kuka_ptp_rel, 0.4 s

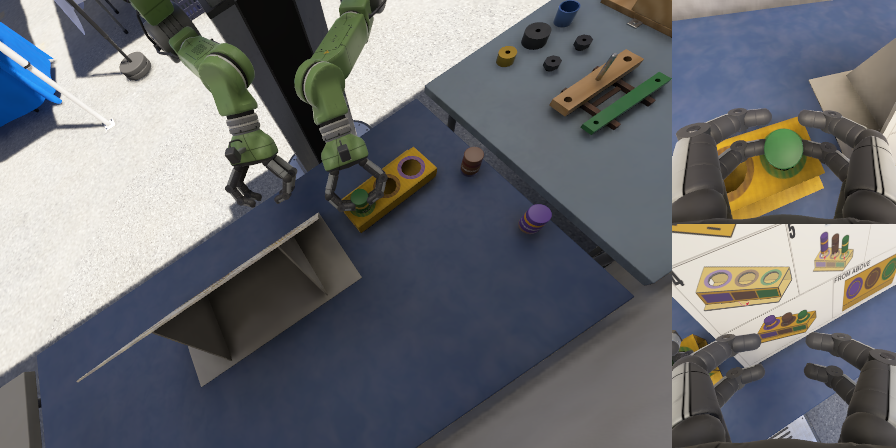R joints -11 -68 54 119 -1 -85 154, 371 -248 119, 59 -31 -74, -46 -89 0, 42, tips 18 -29 131, 18 29 130, -18 29 131, -18 -29 131. L joints -48 -31 53 80 -8 -71 146, 476 -85 74, 73 -20 -65, -27 -96 0, 24, tips 18 20 130, 18 -20 131, -18 -24 131, -18 24 131. Torso joints 650. Base. Camera 755 -153 655, -43 0 -90, 49 84 -23

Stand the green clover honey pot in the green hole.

R: GRIP(42.1)
L: PTP_REL {A1 0.02, A2 0.43, A3 -1.19, A4 -0.86, A5 -1.02, A6 1.77, A7 0.28}
L: GRIP(23.8)
L: SET_middle({middle_x 0.0, middle_y 2.0, middle_z -2.0})
L: SET_ring({ring_x 0.0, ring_y -2.2, ring_z -2.1})
